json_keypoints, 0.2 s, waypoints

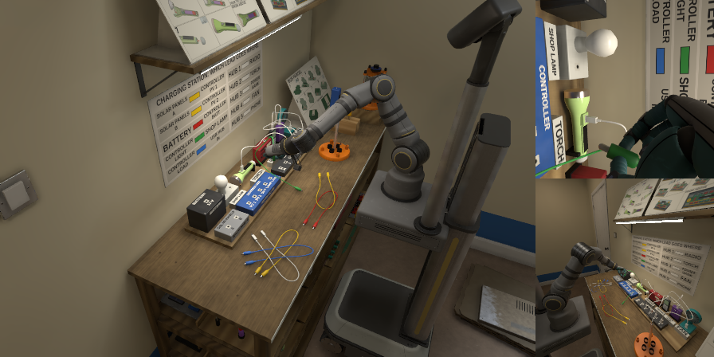R 532 141 201, 26 -57 -78, 94 33 7, 1, tips 14 29 91, 16 46 92, 6 38 53. Base. Camera -6 1222 1002, 37 -71 -60, -89 -46 0
{"arm": {"points": [500.9, 209.1, 294.9, 522.6, 137.4, 200.7, 542.1, 144.3, 202.2], "thumb": [13.9, 28.7, 91.0], "index": [15.6, 45.6, 91.8], "middle": [5.8, 38.4, 52.7]}, "base": [0.0, 0.0, 0.000]}

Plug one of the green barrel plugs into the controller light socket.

{"arm": {"points": [513.4, 212.4, 261.1, 541.5, 124.2, 184.1, 560.4, 131.0, 185.8], "thumb": [18.6, 52.7, 74.0], "index": [21.5, 24.0, 74.0], "middle": [5.8, 38.4, 52.9]}}
